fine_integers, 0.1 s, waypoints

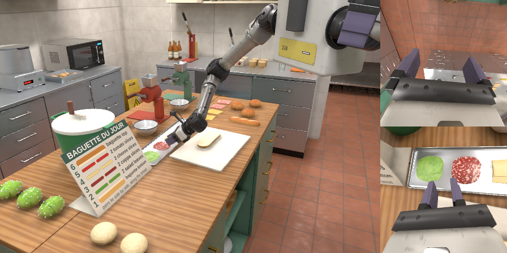R 494 -339 83, 67 -43 -60, -54 -84 1, 30. L 374 503 663, 13 -9 -99, -78 -63 -5, 94. Base. Camera 815 902 732, -30 -86 -41, -94 33 -1
49391,-33896,8297,25003,-7191,12390,2988,37377,50320,66327,28023,-13493,2461,9400,0,0,0

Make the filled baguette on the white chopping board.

52178,-33334,8189,23793,-9055,11913,2988,37380,50322,66300,28017,-13485,2476,9400,-45,2,-8
